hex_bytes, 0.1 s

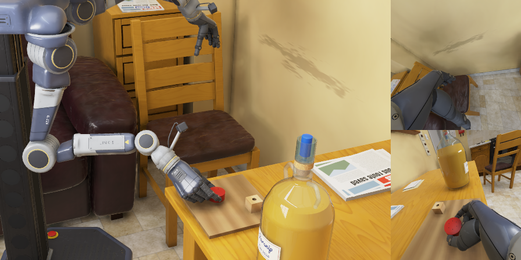R 75 911 1351, 74 64 21, 27 0 -96, 27, tips 15 18 124, 15 75 125, 6 44 69, -9 40 61, -21 40 55. L 55 679 1899, 3 100 -5, -61 -2 -80, 96, tips 15 12 123, 21 -106 124, 4 -106 125, -13 -107 122, -28 -104 102. Base. Camera 950, 1 47 88, 100 -2 0

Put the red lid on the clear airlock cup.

8878367A67E87FB810DFE8008008008008008008008007F38008007F37FA7FE7EE800800800800800800000800800800800800800800800800800800800800800800800800800
